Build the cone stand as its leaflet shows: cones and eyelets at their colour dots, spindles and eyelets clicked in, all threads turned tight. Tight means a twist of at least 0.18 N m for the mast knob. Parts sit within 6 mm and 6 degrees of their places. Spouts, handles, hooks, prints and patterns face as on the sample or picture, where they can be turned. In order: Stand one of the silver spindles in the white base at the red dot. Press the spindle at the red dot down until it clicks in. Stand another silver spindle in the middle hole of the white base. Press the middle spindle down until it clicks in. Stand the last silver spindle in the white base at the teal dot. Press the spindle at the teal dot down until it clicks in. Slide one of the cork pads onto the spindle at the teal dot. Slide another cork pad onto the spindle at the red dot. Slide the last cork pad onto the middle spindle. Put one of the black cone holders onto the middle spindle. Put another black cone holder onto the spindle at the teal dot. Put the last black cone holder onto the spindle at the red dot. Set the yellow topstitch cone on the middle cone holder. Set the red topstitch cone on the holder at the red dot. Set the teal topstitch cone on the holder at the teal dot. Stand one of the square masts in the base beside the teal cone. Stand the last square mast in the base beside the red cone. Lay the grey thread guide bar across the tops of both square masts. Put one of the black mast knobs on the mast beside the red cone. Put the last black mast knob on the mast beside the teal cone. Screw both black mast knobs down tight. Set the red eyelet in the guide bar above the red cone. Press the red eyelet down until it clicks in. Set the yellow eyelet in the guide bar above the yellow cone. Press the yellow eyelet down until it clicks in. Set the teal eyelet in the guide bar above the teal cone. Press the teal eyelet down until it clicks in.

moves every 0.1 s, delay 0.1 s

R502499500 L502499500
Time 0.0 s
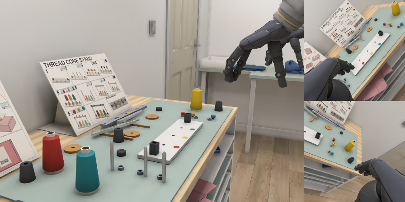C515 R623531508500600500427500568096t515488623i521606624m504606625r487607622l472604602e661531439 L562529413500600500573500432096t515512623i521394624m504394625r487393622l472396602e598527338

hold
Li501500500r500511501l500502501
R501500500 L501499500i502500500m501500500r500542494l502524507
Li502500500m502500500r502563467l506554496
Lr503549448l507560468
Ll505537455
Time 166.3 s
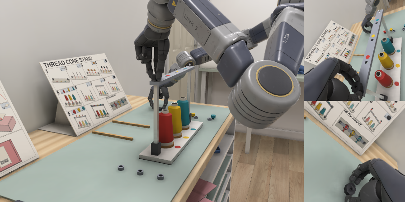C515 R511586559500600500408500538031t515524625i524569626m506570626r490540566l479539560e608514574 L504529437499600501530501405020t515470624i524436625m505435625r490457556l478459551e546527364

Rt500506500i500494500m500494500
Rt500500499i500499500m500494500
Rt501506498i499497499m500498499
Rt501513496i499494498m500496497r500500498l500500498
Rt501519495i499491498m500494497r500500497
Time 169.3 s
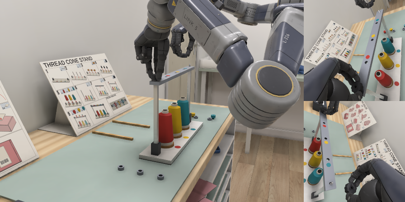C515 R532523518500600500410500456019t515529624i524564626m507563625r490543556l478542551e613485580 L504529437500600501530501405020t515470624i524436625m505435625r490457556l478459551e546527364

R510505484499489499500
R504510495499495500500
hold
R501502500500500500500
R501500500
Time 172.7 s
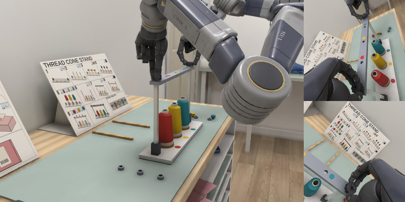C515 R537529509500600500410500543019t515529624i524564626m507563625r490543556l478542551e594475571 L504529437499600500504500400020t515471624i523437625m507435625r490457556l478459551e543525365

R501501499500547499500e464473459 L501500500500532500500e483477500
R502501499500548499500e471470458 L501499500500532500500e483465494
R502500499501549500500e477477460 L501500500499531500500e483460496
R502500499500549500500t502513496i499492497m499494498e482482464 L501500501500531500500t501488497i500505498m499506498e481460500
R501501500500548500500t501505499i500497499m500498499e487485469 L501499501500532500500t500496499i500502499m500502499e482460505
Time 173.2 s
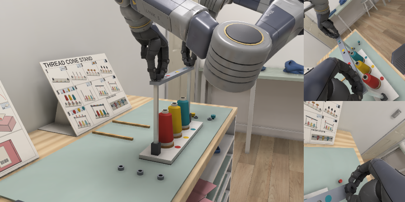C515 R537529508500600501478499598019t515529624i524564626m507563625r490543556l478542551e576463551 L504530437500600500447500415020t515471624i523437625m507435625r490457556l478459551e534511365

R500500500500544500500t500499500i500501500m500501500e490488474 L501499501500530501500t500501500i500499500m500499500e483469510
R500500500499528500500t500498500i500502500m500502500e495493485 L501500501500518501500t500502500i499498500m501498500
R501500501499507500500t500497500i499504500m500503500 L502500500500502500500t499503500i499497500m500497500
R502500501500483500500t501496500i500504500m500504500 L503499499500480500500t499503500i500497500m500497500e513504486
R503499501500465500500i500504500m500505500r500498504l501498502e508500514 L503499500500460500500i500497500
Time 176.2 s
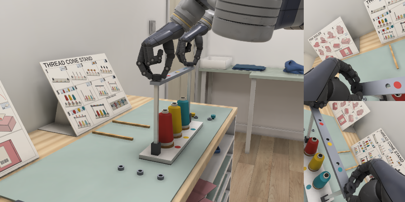C515 R537530509500600500402500478020t515528624i524565626m507561625r490540562l479540555e609474578 L504530438499600500600501496020t515471624i523437625m506434625r490460563l479461557e535492359

Ri498491498r500500497l500500498 Ll500500498
Lt501488497i499507498m500506498r500500497l500500498
Rt502513497r500501498l500501498 L501499500500502500500l500500498
R502499501500505500500t502514496 L501499500500518500500r500499497l500499498e517504487
R502499502500511500500r499501498 L501500500500536500500t501487497l500499498e535504474
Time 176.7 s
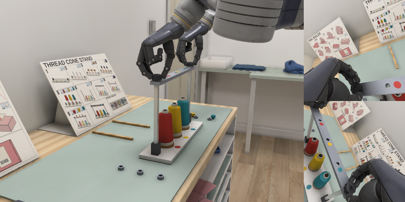C515 R537530509500600500402500479020t515528624i524565626m507561625r491541558l479540552e609474578 L504530438500600500600500491019t515471624i523438625m506435625r490460559l479460553e535492358

R502499501500516500500i499490497m499495498l500501499 L502500499500544500500t501486496m500506498r500499498
R501500500500521500500t503514496r500501499 L502499499500545500500t501484496i499508498m500507498r500499499l500499499
R501500500500526500500t504515496r500502499l500501499e478487486 L501499499501545501500t500484495i499508497r500499499l500499499
R501499500500532500500i498490497 L500500499501545501500r500499499
R502499500500536500500 L501500499500545500500r500499499
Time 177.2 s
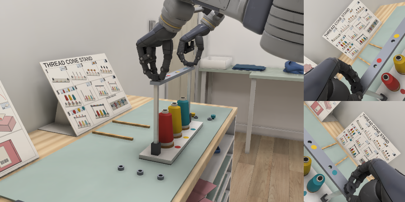C515 R537530509500600500402500518019t514529624i524564626m506560624r490542556l478542551e603469574 L504530437500600500562500421019t515471624i523438625m506435625r490458557l478458551e551498348

R502500499500540500500t504517495i498489496e461489470 L501500499499548500500e483510511
R502500499500544500500 L501500499500552501500
R502499498500546500500t505517495e462498464 L501499499500554501500e468502522
R502499498500546499500e467497464 L501500499500554500500t500487496i499507498e463489524
R502500499500546499500e475490464 L501500499499554500500t500494499i500503499m500503499
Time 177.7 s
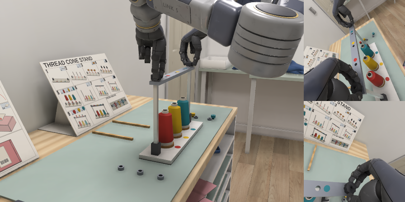C515 R537530508499600500445500583019t514529624i524564625m506560624r490543556l478542551e582465559 L504530437499600500472500404019t515471624i523438625m506435625r490458556l478458551e542503355

R502500499500546500500t504514496i498490497m500496499e481486466 L501499500499552501500t500501500i500499500m500499500e463483531
R502499499500546500500t502506499i499496499m500499500e486486469 L500499501500535501500t500502500i500498500m500498500e476483522
R502499499500545500500t500499500i500501500m500501500e490488473 Lt500503500i500497500m500497500e491485507
R501499499500530500500t500498500i500502500m500502500e494493483 L501499501500485500500t500503500i500496500m500496500e509488488
R499499500t500497500i500503500m500503500 L502500500500462500500m500498500
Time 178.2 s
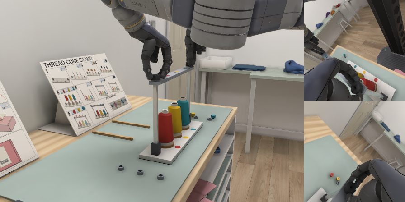C515 R537530508500600500526500597021t514528624i524566625m506561625r490543556l478542551e572458542 L503530437500600501423500436025t515474624i524435625m506432625r490458556l478458551e528495367

R500500501500486500500t500496500i500504500m500504500 L503499500500452500500i500497500r500501502l501502502
R502500501500465500500t500498500i500503500 L503499501500450500500i500498500r500501504l501502503
R502499502499456500500m500504500r500499502l500499501e513500522 L502499502500450501500i500498500l501502506
R502499502499455500500t501500500m500504500l501498503e515506528 L502499502501450501500r500501506
R502500501500456500500r500498506l501497503e517509531 L502499502501452500500
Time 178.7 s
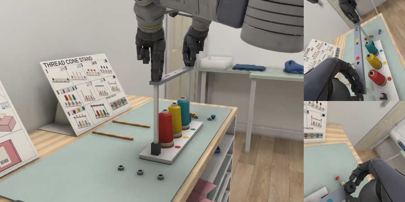C515 R537530508500600500479500598029t513524624i524570625m506567625r490542557l478541551e575457546 L504530437499600500503500400029t515475624i524431625m506431625r490459560l479461556e544495351

R501500501500459500500l501499505e519513532 L501499501501455500500r500501505l500500502
R501500501500461500500i499500500l500500503 L501499501501457500500r500500502l500500502
R501500501500463501500t501500500r500500502l500499503e525513531 L502499501501460500500r500500502e501477502
R501500501500464501500r500500502l500500502e527520532 L502499501501461500500l500500501e487499506
R501500501500462500500r500500502 L501499502500458500500
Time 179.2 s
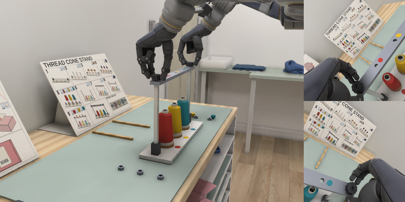C515 R537530508500600500417500556030t515524624i524570625m506569625r490540563l478539557e587463563 L504530437499600500575500434030t515476624i524431625m506431625r490460566l479461559e553482346

R501500501500459500500r500500502l501500502 L500499501500454500500
R501500501500458500500m501501501r500500502e539516526 L500499501501462500500e461525525
R502500501499458499500l500500501 L500499501501475500500t500499500
R501499500500465500500 L501500499500485499500t500495500i500504500m500505500
R501498500500474501500i500499500m500499500e516511508 L501500499499492500500
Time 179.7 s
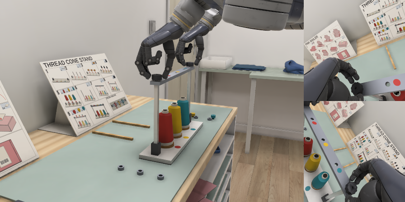C515 R537530509501600500401501483031t515524624i523570625m507570626r490540566l479539559e607473577 L504530438499600501600501492029t515475624i524431625m506431625r490460566l479461559e538488356

R501500500500484500500t500504500i500495500m500494500 Lt500495500i500504500m500505500
R501500500499493500500 Lt500501500i500504500m500499500
R501500499499497500500t500504500i500495500m500494500 Li500504500m500499500
R501500500500499500500t500501501i500495500m500494500 Li500504500
Rt500501500i500499500m500499499 Lt501495499i499500500m500502499
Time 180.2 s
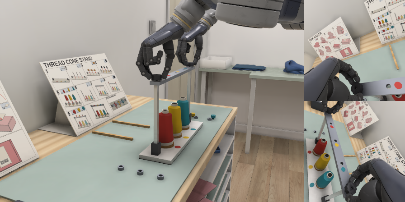C515 R537530508500600500407500463023t515527624i524566626m507564626r490540566l478539559e612477579 L504530438499600501600501496023t515474625i524437625m506433625r490460566l479461559e536487358

Rt501508498i500497499m499497498r500500499l501500499 Lt501489498i499501500m500505499r500500497l500500498
Rt502516495i499495498m499495497r500500497l501500497 Li499501499l501500497
Rt502518495i499492497m499493497 Lt501492498i500504499r500500497
Rt501516495m500493497r500500497l501500497 Lr500500497l501499498
R501499500500504500500i499490497m500492497r500500497l501500497 L501499500500504500500t501491498i500505499m500506498l500500498
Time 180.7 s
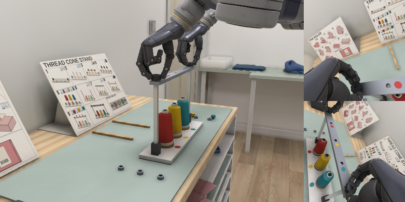C515 R537530508500600500407500463019t515529624i524565625m506563625r490540563l479539557e612477579 L504530438499600500600501496020t515471624i524436625m507434626r491460563l479461556e536487358

R502499500500516500500r500500497 L502499500500522499500t501489497i499505498r499500497l500500498
R503499500500528500500r500500497l500500498 L503500499500539500500t500488497i499506498m499507497r499500497l500500498e537511475
R503499499500532500500 L502500498500544501500t500487496l500499498e539494475
R502499498500531500500t502516495r500501497l500501498 L502499498500542501500t500485496i499506498r500499497l500499498e531485484
R501499499500530500500 L501499499500541500500t500483495i499507498m500508497l500499498
